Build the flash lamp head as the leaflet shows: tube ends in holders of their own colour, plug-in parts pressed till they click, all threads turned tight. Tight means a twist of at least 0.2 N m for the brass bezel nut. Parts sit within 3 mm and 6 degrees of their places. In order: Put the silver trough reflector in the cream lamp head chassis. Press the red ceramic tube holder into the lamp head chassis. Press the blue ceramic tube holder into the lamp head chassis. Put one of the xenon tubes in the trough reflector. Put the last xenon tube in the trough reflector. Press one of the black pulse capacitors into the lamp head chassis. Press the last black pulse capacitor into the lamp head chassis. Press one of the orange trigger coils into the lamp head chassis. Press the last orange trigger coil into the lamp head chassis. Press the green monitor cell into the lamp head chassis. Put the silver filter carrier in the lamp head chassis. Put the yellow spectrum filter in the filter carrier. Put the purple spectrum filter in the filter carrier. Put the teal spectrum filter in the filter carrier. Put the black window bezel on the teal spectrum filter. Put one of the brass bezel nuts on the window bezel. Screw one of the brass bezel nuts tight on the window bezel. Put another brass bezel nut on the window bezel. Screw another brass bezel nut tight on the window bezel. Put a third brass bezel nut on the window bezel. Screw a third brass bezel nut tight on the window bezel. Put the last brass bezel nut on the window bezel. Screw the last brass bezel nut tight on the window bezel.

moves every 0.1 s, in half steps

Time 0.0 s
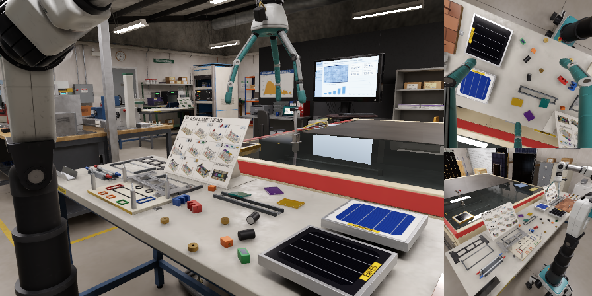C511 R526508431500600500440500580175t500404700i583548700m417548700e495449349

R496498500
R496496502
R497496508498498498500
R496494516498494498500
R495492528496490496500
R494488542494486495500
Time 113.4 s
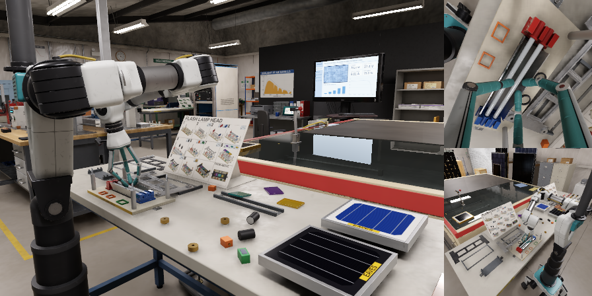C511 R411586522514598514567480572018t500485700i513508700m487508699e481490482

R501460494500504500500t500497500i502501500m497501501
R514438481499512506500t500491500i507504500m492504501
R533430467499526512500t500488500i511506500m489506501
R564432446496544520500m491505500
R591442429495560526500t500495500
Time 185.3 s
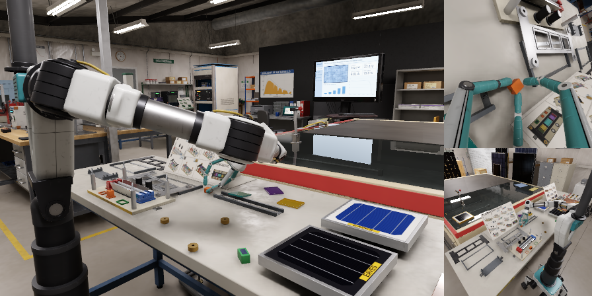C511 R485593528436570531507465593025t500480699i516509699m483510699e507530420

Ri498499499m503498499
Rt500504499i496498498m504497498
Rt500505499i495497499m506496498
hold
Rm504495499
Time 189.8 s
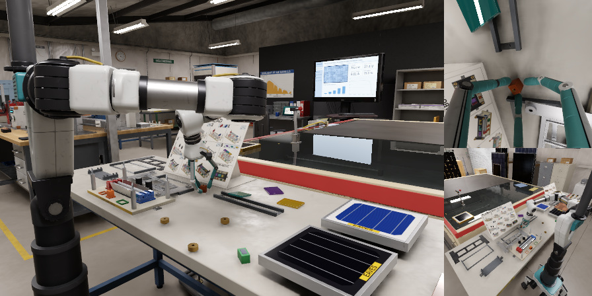C511 R478593528511594534402516486031t500478700i517510699m481512699e510508426

R498498504494500501500t500495500i506503501m496502500
R499496506486498503500t500496500m496502500
R501496510475498508500
R501494514467498511500
R502494516461498512500
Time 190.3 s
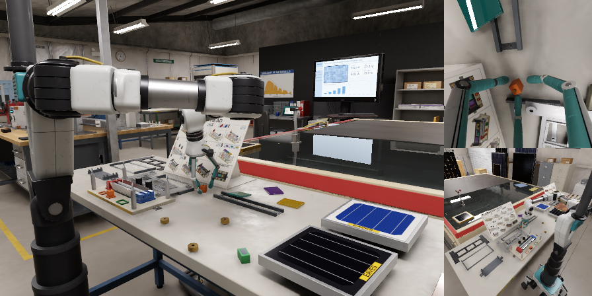C511 R479593528508597523402512484041t500473700i523513700m477514700e509507432

R500492516461498512500
R501494512467498511500
R499494510475498510500
hold
R498496502492500503500
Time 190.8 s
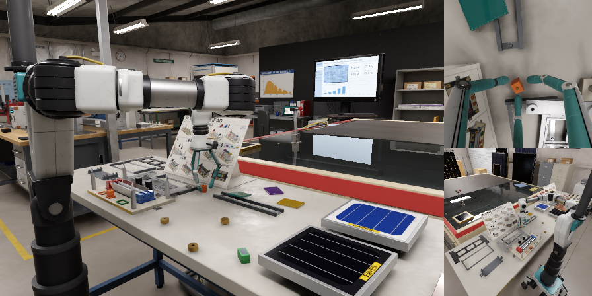C511 R479592529500600502402501481041t500473700i523513700m477514700e506506444

hold
hold
hold
R496488502500498498500
R496478502500492498500
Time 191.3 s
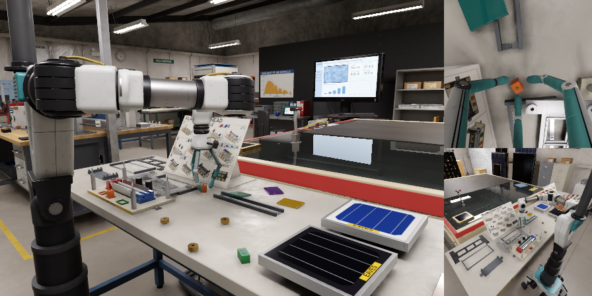C511 R479591529500600500402500481041t500473700i523513700m477514700e506506445

R498470502500478500500
R500468502500460500500
R500474504500442500500
R500480504500430500500e500486502
R499488506500422500500
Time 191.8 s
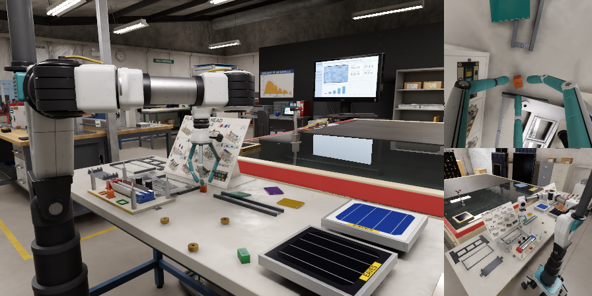C511 R479587530500600500413500450041t500473700i523513700m477514700e506504445

R499494506500418500500
R499500506500418500500
R500506504500418500500
R500516504500426500500
R500524504500436500500
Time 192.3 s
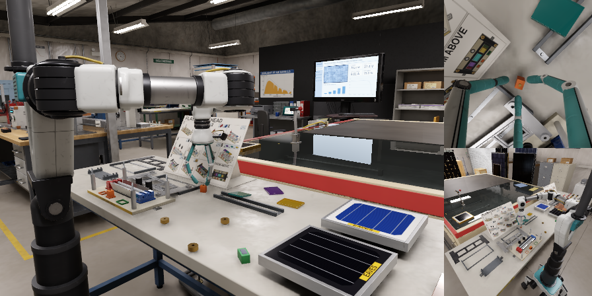C511 R479588531500600500452500412041t500473700i523513700m477514700e505503446

R500528502500456498500
R498526502t500503500i497498500m502498500
R498518500500490498500t500509500i492496500m507496500
R496508500500496500500t500502499i497499499m502499499
R498502500t500506498i492495497m508495498
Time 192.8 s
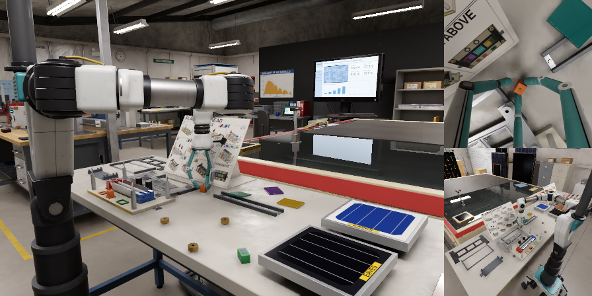C511 R480592531500600500466500406030t500478699i518511699m481511699e505506447

Rt500503500i498498500m502499500
Rt500503501i497498501
Rt500502501i503502501m498502501
Rt500502499i497499499m503498499
Rt500508497i489494496m511494496
Rt500514495i480489493m520489493
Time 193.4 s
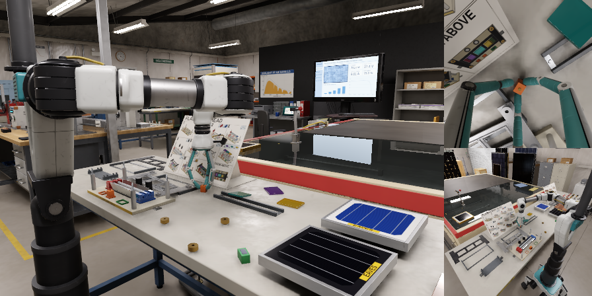C511 R480592531500600500466500406023t500484699i516509699m483509699e505506447

Rt500514495i479489492m521489492
hold
Rt500509497i479491492
hold
Ri479492492
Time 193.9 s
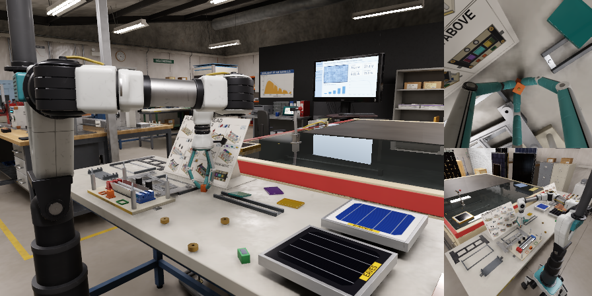C511 R480592531500600500466500406015t500489697i514505698m485506698e505506447

hold
hold
R496480500
R492460499500496500500
R478436500500484500500m521492492
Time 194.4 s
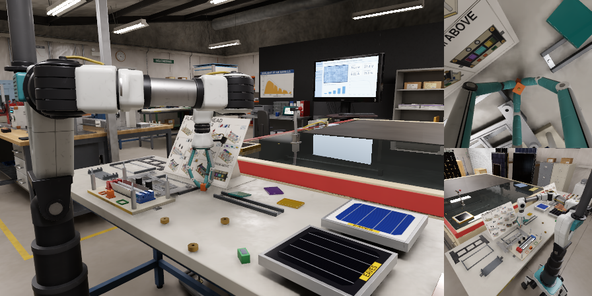C511 R480590531500600500467500406016t500489697i514506698m485506698e505505446

R460422498500470500500
R432424495500448498500
R410434491500430498500
R393450489500414498500
R387460489500408500500
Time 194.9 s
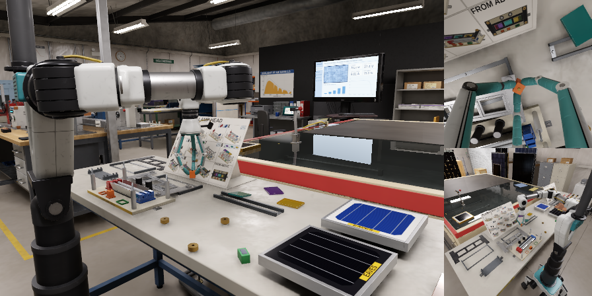C511 R469578530501600501495501400015t500489697i514505698m485506698e504498449

R383472488498404500500
R381478486498404500500e480488544
R381484488498404500500e477490548
R381488488500404500500e473492552
R381492488500404500500e471496553
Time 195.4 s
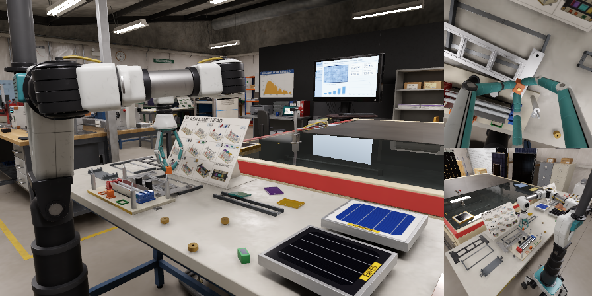C511 R444573527501600501563500422015t500489697i514505698m485506698e500495458

R381494488500404498500
R381498488500404498500i478493492
R381500488500404500500m522493493
R381502488498404500500
R381504486498406500500
